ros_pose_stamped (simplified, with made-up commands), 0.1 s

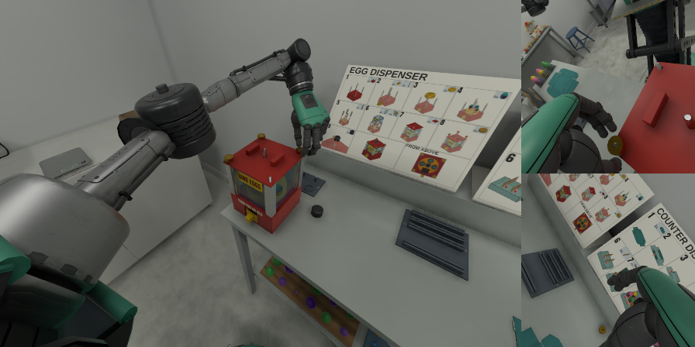R 459 -440 1086, -1 1 -100, 96 26 -1, 96, tips 15 -12 123, 24 106 124, 6 106 126, -10 41 66, -22 39 60. L 565 127 1027, 2 1 -100, 72 70 2, 31, tips 10 -21 124, 23 -68 125, 6 -68 125, -10 -39 65, -21 -38 58. Base. Head 25 34. Camera 134 37 1308, 68 35 -65, 42 -91 -5
right_pose: {position: {x: 0.4593, y: -0.4398, z: 1.0863}, orientation: {x: -0.606, y: -0.795, z: -0.001, w: 0.007}}
right_gripper: {position: 0.0960}
right_thumb: {thumb_x: 0.0145, thumb_y: -0.0122, thumb_z: 0.1230}
right_index: {index_x: 0.0237, index_y: 0.1060, index_z: 0.1242}
right_middle: {middle_x: 0.0063, middle_y: 0.1061, middle_z: 0.1256}
right_ring: {ring_x: -0.0098, ring_y: 0.0406, ring_z: 0.0662}
right_little: {little_x: -0.0217, little_y: 0.0392, little_z: 0.0598}
left_pose: {position: {x: 0.5654, y: 0.1268, z: 1.0267}, orientation: {x: 0.388, y: 0.922, z: 0.006, w: 0.007}}
left_gripper: {position: 0.0315}
left_thumb: {thumb_x: 0.0103, thumb_y: -0.0213, thumb_z: 0.1245}
left_index: {index_x: 0.0234, index_y: -0.0678, index_z: 0.1252}
left_middle: {middle_x: 0.0061, middle_y: -0.0677, middle_z: 0.1250}
left_ring: {ring_x: -0.0099, ring_y: -0.0394, ring_z: 0.0652}
left_little: {little_x: -0.0208, little_y: -0.0382, little_z: 0.0585}
base: {forward: 0.0000, left: 0.0000, turn_left: 0.000}
head: {pan: 0.433, tilt: 0.599}

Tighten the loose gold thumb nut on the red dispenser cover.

right_pose: {position: {x: 0.4588, y: -0.4400, z: 1.0865}, orientation: {x: -0.606, y: -0.795, z: -0.001, w: 0.007}}
right_gripper: {position: 0.0956}
right_thumb: {thumb_x: 0.0146, thumb_y: -0.0123, thumb_z: 0.1232}
right_index: {index_x: 0.0240, index_y: 0.1064, index_z: 0.1238}
right_middle: {middle_x: 0.0062, middle_y: 0.1063, middle_z: 0.1256}
right_ring: {ring_x: -0.0099, ring_y: 0.0407, ring_z: 0.0655}
right_little: {little_x: -0.0215, little_y: 0.0392, little_z: 0.0599}
left_pose: {position: {x: 0.5649, y: 0.1263, z: 1.0269}, orientation: {x: 0.388, y: 0.922, z: 0.004, w: 0.006}}
left_gripper: {position: 0.0274}
left_thumb: {thumb_x: 0.0142, thumb_y: -0.0255, thumb_z: 0.1245}
left_index: {index_x: 0.0234, index_y: -0.0675, index_z: 0.1252}
left_middle: {middle_x: 0.0060, middle_y: -0.0680, middle_z: 0.1251}
left_ring: {ring_x: -0.0099, ring_y: -0.0399, ring_z: 0.0656}
left_little: {little_x: -0.0208, little_y: -0.0392, little_z: 0.0592}
base: {forward: -0.0002, left: 0.0001, turn_left: 0.000}
head: {pan: 0.431, tilt: 0.599}
